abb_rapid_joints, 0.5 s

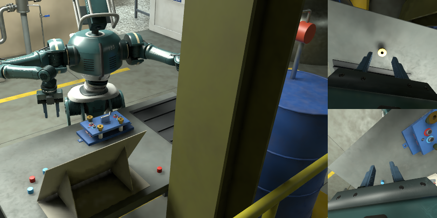R joints 95 73 -86 125 -84 97 59, 358 -298 168, 1 -1 -100, 12 99 -1, 40. L joints 93 35 -116 34 -68 79 11, 606 432 73, -1 0 -100, 26 -97 -1, 55. Torso joints 408. Base. Camera 1831 -435 1041, -78 38 -50, 40 91 6
T_ROB_R: MoveAbsJ [94.9,73.0,-85.8,125.0,-84.2,96.6,59.3], vmax, fine, tool0;
T_ROB_R: g_MoveTo 40.2;
T_ROB_L: MoveAbsJ [92.7,35.0,-116.0,33.8,-68.5,79.0,11.2], vmax, fine, tool0;
T_ROB_L: g_MoveTo 55.4;
Set_torso [408.3];
Set_base [0.0,0.0,0.0];

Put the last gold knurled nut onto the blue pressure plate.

T_ROB_R: g_MoveTo 40.8;
T_ROB_L: MoveAbsJ [89.9,35.8,-115.8,35.8,-68.9,75.1,12.7], vmax, fine, tool0;
T_ROB_L: g_MoveTo 44.1;
Set_base [0.1,-0.2,0.0];
